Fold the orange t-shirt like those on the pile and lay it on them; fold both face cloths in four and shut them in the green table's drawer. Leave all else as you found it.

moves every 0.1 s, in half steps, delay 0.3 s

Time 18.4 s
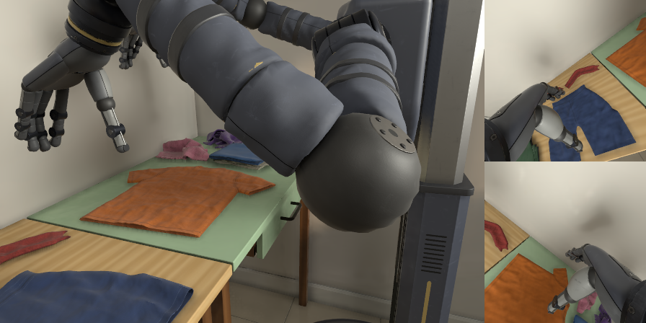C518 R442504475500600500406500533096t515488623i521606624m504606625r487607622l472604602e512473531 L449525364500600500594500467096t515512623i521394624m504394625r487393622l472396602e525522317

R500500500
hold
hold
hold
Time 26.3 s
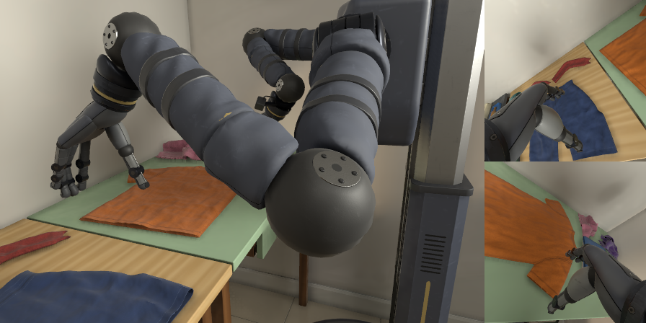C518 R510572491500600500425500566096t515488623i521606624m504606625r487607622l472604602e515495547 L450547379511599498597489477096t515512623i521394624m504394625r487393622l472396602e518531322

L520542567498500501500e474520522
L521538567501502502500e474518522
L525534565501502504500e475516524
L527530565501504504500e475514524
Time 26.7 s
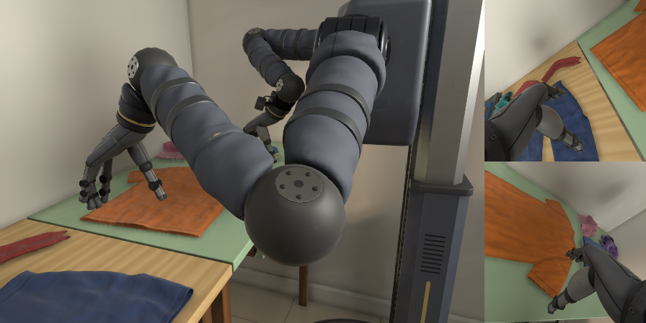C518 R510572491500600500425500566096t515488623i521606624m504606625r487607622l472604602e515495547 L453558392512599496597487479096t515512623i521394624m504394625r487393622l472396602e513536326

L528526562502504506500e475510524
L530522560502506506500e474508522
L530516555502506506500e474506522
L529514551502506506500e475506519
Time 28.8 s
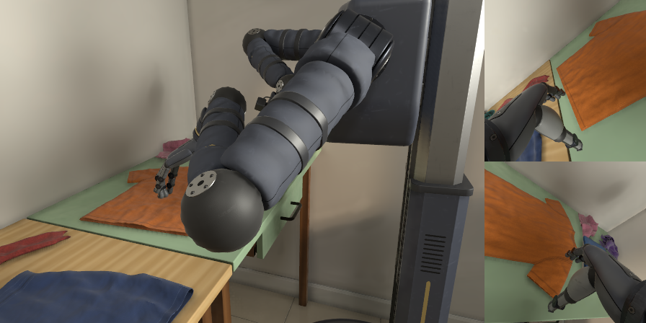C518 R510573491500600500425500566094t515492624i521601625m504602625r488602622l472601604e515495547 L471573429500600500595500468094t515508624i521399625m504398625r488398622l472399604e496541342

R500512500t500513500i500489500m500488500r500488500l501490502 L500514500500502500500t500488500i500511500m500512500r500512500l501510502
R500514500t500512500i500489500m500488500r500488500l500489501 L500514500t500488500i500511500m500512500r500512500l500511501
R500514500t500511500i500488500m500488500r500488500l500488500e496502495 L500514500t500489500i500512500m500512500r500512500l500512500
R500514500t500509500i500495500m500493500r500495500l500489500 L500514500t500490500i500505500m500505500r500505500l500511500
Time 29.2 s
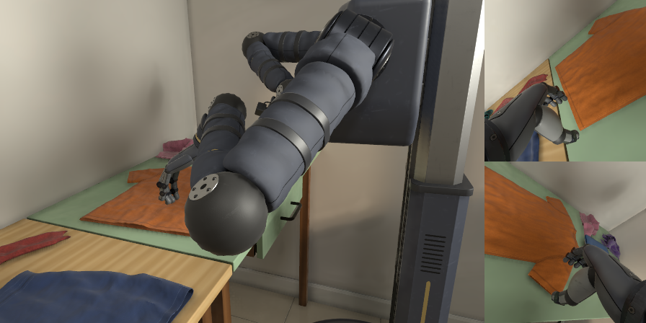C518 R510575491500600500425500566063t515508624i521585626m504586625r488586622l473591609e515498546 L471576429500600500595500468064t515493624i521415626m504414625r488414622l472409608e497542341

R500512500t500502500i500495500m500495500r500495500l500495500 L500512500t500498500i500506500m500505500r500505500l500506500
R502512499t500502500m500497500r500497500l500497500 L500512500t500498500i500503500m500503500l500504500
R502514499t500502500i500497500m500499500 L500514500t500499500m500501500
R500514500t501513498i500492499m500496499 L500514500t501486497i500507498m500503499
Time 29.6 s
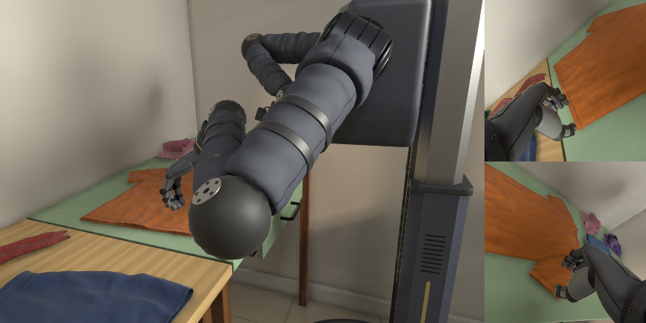C518 R510579491500600500425500566039t515520624i521574626m504574625r488575622l473576609e514499545 L471579429500600500594500467040t515480624i521426626m504425625r488425622l473424609e498543340

R500512500t500503500i500498500m500499500l500499500 L500512500t500497500i500502500m500501500
R500512500t500499500i500501500 L501512502i500499500
R500514500 L501514502t499505501
R501514502 L500514500
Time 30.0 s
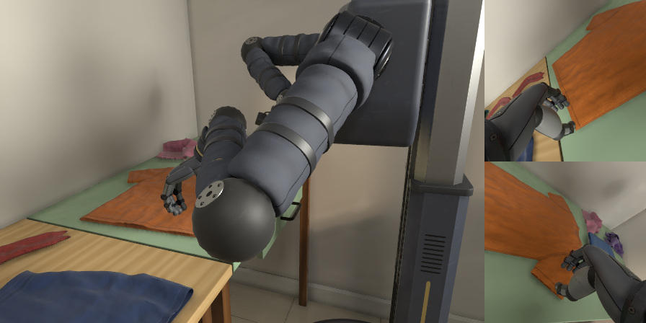C518 R511582491500600500425500566028t516526624i521568625m504571625r488572622l473574609e514501545 L471582429500600500594500467029t516474623i521432625m504428625r488428622l473426609e499544340

R501514502 L500514500
R500512500 L500512500
R500512500 L502512499
R502508499
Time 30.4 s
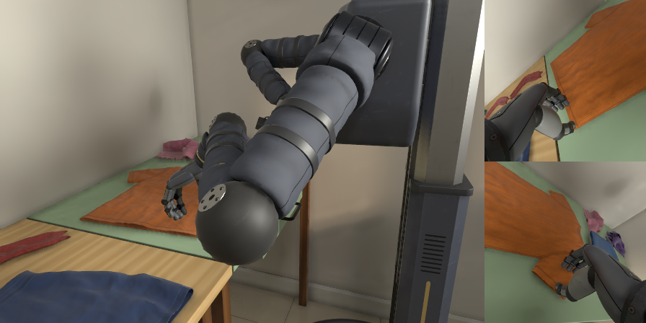C518 R511585491500600500425500566033t515523624i521571626m504571625r488572622l473574609e513504545 L471585429500600500594500467034t515477624i521429625m504429625r488428622l473426609e500545340

L500502500
hold
hold
R498510501 L498510501
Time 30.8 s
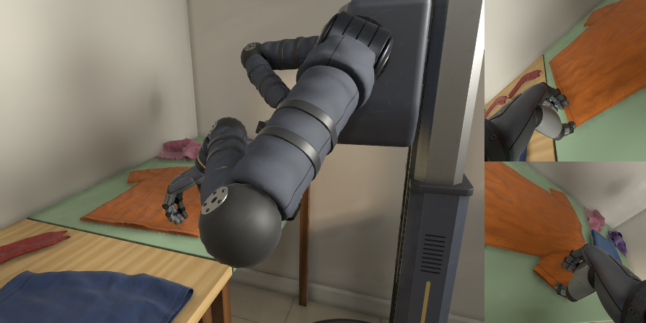C518 R511587491500600500425500566033t515523624i521571626m504571625r488572622l473574609e513506544 L471587429500600500594500467034t515477624i521429625m504429625r488428622l473426609e501545340

R496518501 L496520501
R496522501e497508492 L495522504
R498522501e498510494 L495520504
R498518501e503516501 L496518501
R498512501e506520506 L500512500
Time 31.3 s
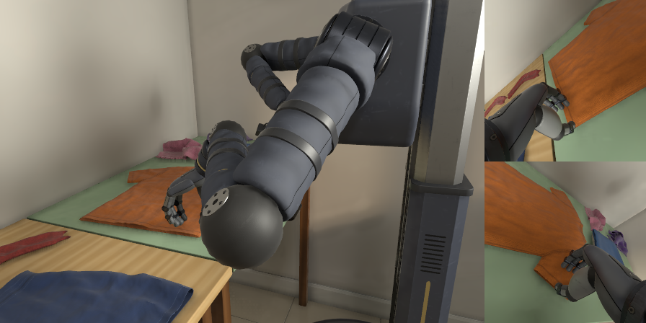C518 R510589491500600500425500566033t515523624i521571626m504571625r488572622l473574609e513507544 L471589429500600500594500467034t515477624i521429625m504429625r488428622l473426609e501546340

R500508500e509524507 L500508500
R500506500e509522507 L500508500
R500504500
hold
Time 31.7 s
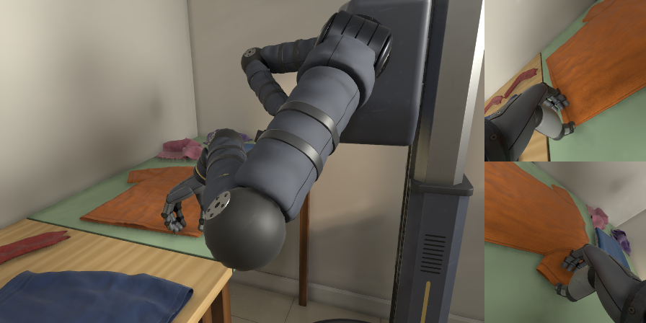C518 R510593491500600500425500566033t515523624i521571626m504571625r488572622l473574609e514510544 L470593430500600500594500467034t515477624i521429625m504429625r488428622l473426609e502547341

Rm500501500 Li500499500
hold
hold
R503504501i500501500 L500504500
R500506500 L500506500
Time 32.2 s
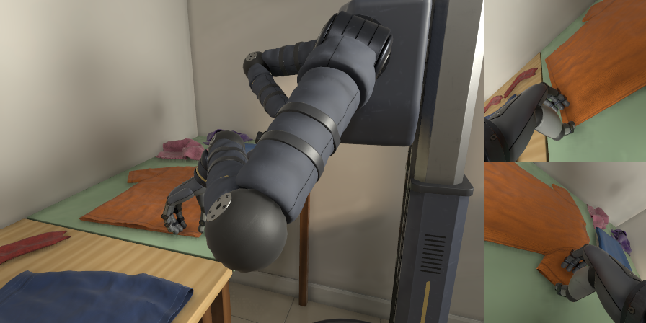C518 R510593491500600500425500566034t515523624i521571625m504571625r488572622l473574609e515513545 L470593430500600500594500467034t515477624i521429625m504429625r488428622l473426609e502547341

R500508500500500500500 L500508500
R500510500t500499500 L500510500
Li500499501
hold
Rt500499501m500501501 Li500498501m500499501
hold
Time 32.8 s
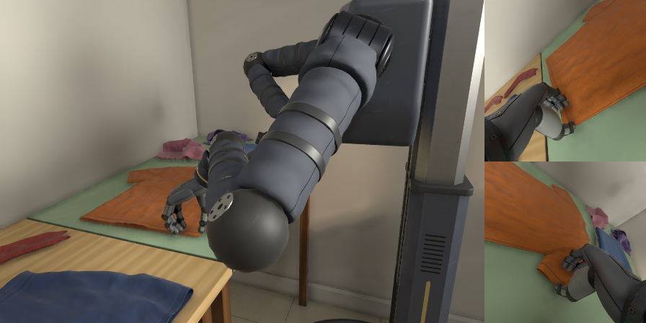C518 R510593491499600500425499566034t515523624i521571625m504571625r488572622l473574609e515513545 L470593430499600500594501467034t515478624i521429625m504429625r488428622l473426609e502547341

hold
R501510502
Rt500505500i500496500m500496500r500495500l500495500 Lt500496500i500505500m500505500r500505500l500505500
R501506502m500495500 L500506500
R501504502t500506500i500495500r500495500l500495500 L500504500t500496500i500506500m500505500r500505500l500505500
R497504503t500505500i500495500m500495500r500495500l500495500 L498504501t500496500i500506500m500505500r500505500l500505500
R497504503t500505500i500495500m500495500r500495500l500495500 L498504501t500496500i500506500m500505500r500505500l500505500
R497504503t500505500i500495500m500495500r500495500l500495500 L496504501i500506500m500505500r500505500l500505500
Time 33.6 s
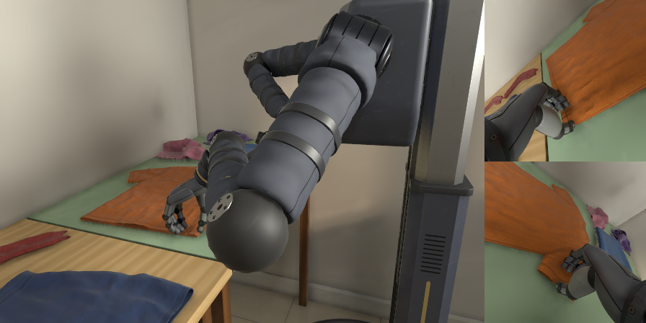C518 R510593491499600500425499566027t515526625i521568625m504568625r488568622l472570609e515513545 L470593430499600500594501467027t515475624i521433626m504433625r488432622l473430609e502547340

R495504504t500505500i500495500m500495500r500495500l500495500 L494504502t500496500i500506500m500505500r500505500l500505500
R495504504t500505500i500495500m500495500r500495500l500495500 L494504502t500496500i500506500m500505500r500505500l500505500
R495504504t500505500i500495500m500495500r500495500l500495500 L496504501t500496500i500506500m500505500r500505500l500505500
R496504506t500505500i500495500m500495500r500494500l500495500 L496504501t500496500i500506500m500505500r500505500l500505500
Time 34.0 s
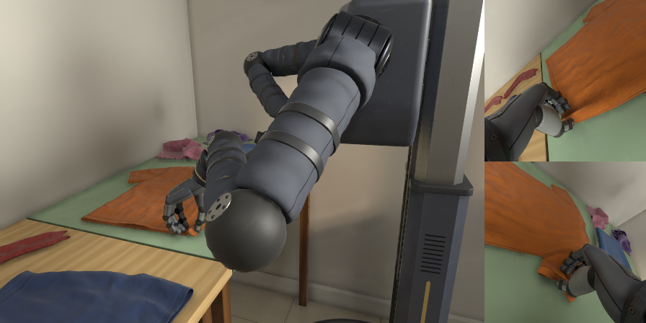C518 R509593492499600500425499566016t515532625i521563625m504562625r488562622l472564609e515513546 L469593430499600500594501467017t515471624i521440626m504439625r488438622l472436609e502547341

R496504506t500505500i500495500m500495500r500494500l500495500 L496506501t500496500i500507499m500505500r500505500l500505500
R495504504t500506500i500495500m500495500r500494500l500495500 L494506502t500495500i500507499m500505500r500505500l500505500
R495504504t500506500i500495500m500495500r500494500l500495500 L494504502t500495500i500506498m500505500r500506500l500505500
R495506504t500508499i500494500m500495500r500494500l501495500 L494504502t500494500m500505500r500506500l500505500
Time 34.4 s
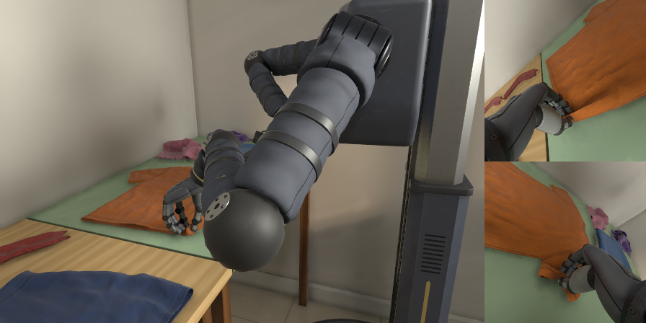C518 R508593493499600500425499566005t515537625i521557625m504556625r488555622l472558609e516512547 L468593430499600500594501467006t515466624i521446626m504445625r488444622l472442609e502548341

R496506506t500503499i500494499m500494500l501495500 Lt500498499i500504499m500505500r500505500l500505500
Rt500505498m500496499 Lt501486496i499506498m500503499
Rt502524492i499489496m501494497 L498506501t503470487i498516493m501507495
Rt504540482i498482491m501491494 Lt506456476i497523488m501510493
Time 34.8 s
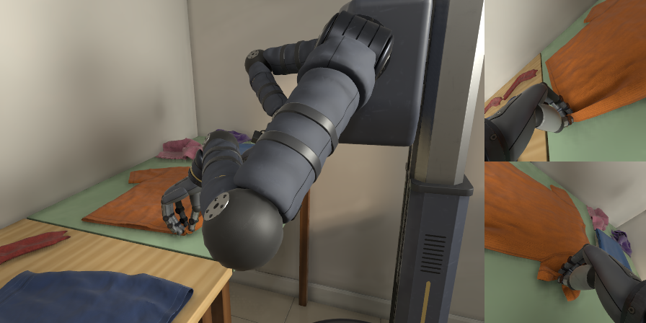C518 R507593493499600500424500566000t515538626i521553626m504552626r487548622l472552609e516511548 L467593431500600500594500467001t515465626i521450625m504450626r487451622l472448609e501548342

Rt506549472i498476487m501488492 Lt506455474i497524487m501511493
Ri497475487 Lt506456475
Rm501487493
hold
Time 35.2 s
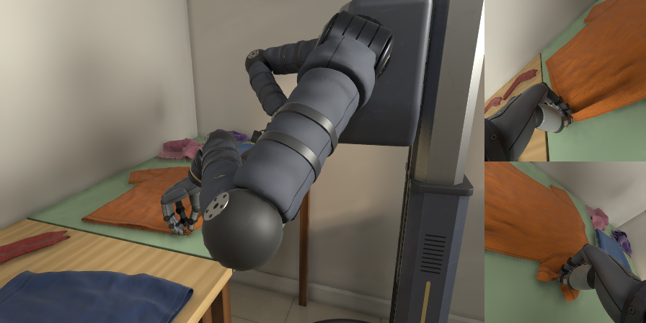C518 R507593493499600500424500566000t516540626i522552626m504551626r488547622l473549609e516511548 L467593431500600500594500467000t515463625i521450625m505451625r487453622l472451609e501548342

Rt506545473 Lm502511494
Rm503489494
Rt506545474
R498502501 L498502501
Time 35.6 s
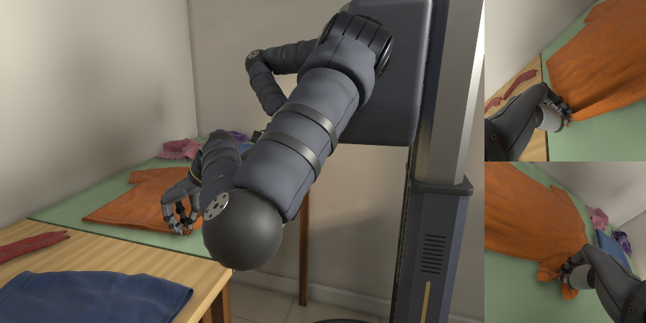C518 R507593493499600500425499566000t516541625i522553626m502549625r488547622l473549609e516511548 L467593431500600500594500467000t514462624i522450625m503451625r487453622l472451609e501548342

R496490501500498500500 L498496501
R492478503500496500500 L496490501
R492468503500496500500t504545473e503470509 L496484501
R494468502500496500500e502468506 L497482503
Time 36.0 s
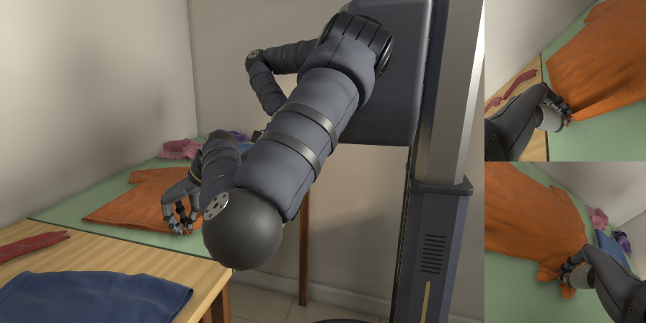C518 R507593494499600500424499565000t517542625i523553626m508551626r488547622l473549609e516511548 L467593431500600500594500467000t513462624i522450625m503451625r487453622l472451609e501548342

R491470503499494498500e506466511 L496484501499500498500
R485474505499492496500e510466518 L494488502501500496500
R482476509497492497500e516468520 L492490503500500494500e494498502
R484476508497492497500 L491490503e487494507
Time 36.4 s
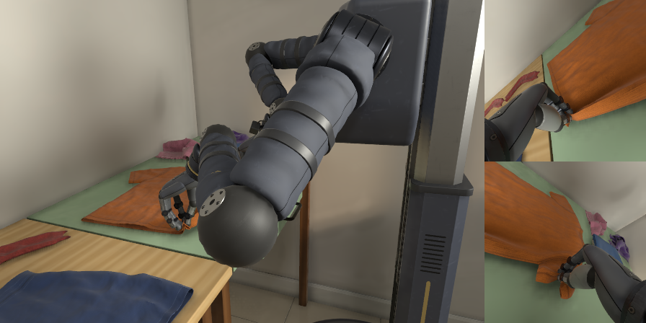C518 R505586494500600500422500563000t517542625i523553627m508551626r488547622l473549609e517505550 L466590431500600500594500467000t513461624i522450625m503451625r487453622l472451609e500547342

R483476506497492497500 L492490503497500497500
R485478505497494497500 L494490502497500497500
R491486503
hold
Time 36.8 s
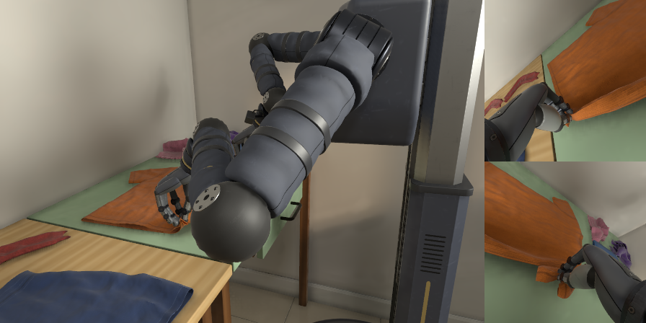C518 R502581496502600498419503558000t518542625i523553627m508551626r488547622l473549609e520498554 L464588432504600499594496467000t513461624i522450625m503451625r487453622l472451609e498546343

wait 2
L500500500
hold
R498500501499498498500 L500500500499500498500
R487494505498492494500 L494498502498500494500
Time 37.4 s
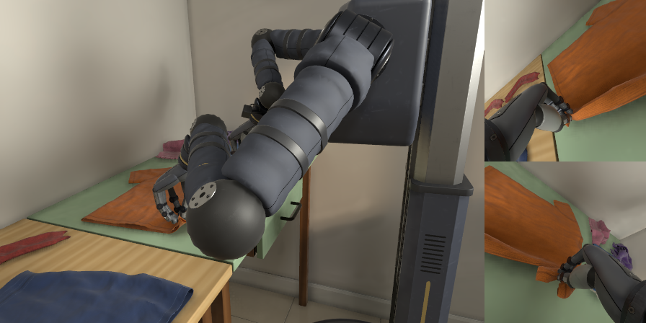C518 R500578496503600497418504557000t518542625i523553627m508551626r488547622l473549609e522495556 L464587432505600498594495467000t513461624i522450625m503451625r487453622l472451609e496546344

R474488509497488491500 L489496504496500489500
R469486513493488487500 L487494505495500487500
R469484513493486487500 L487494505495500487500
R470482511493486487500e522474515 L487494505495500487500
R469484509493486487500e516476509 L487494505496500489500
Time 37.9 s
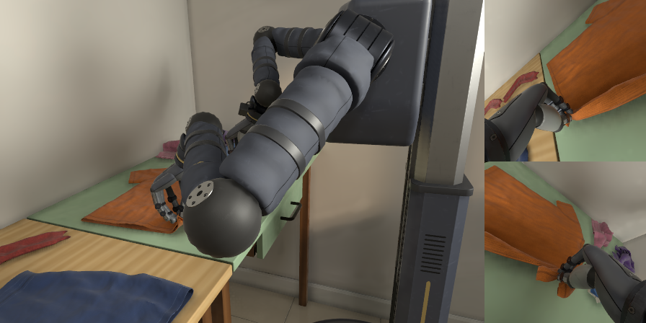C518 R498577497508600496415509552000t518542625i523553627m508551626r488547622l473549609e525493558 L463586432509600497594490467000t513461624i522450625m503451625r487453622l472451609e495545346

R469484509492486490500e516482509 L489494504496500489500
R470486511492486490500 L489496504495500487500
R470494511493488487500 L487500505495500487500
R468500511495488487500 L487502505495500487500
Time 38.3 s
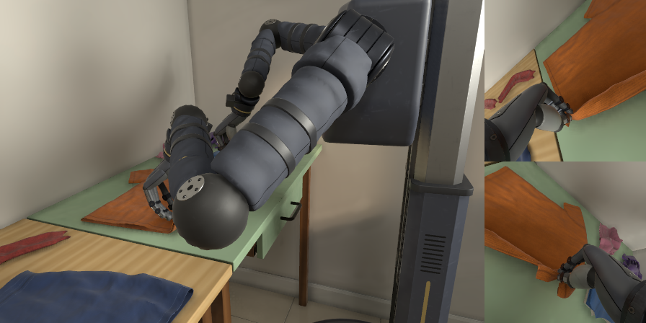C518 R491574499518598492412520543000t518542625i522554627m508551626r488547622l473549609e529487561 L460585433519598493592480468000t513461624i522450625m503451625r487453622l472451609e491545350

R467504509496488489500 L486504503495500487500
R469506509498486488500 L487502505496500489500
R470508511497486486500 L489502504496500489500
R469506509495488487500 L489504504495500487500
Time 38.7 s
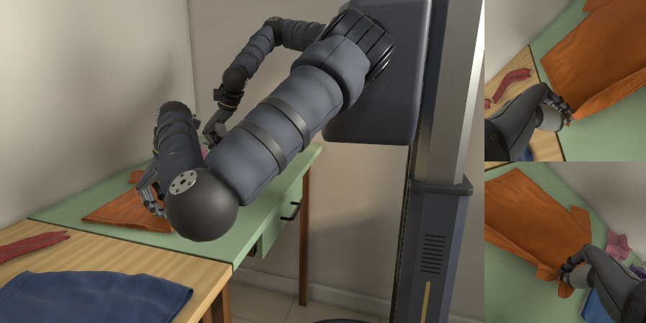C518 R485572501528595490410530533000t518542625i522554627m508551626r488547622l473549609e531486563 L458585434529595490590469469000t513461624i522450625m503451625r487453622l472451609e488545354

R469506509496488489500 L489504504495500487500
R470506511498488488500 L489504504495500487500
R472506510497488486500 L487504505496500489500
R471510508497486486500 L489504504496500489500
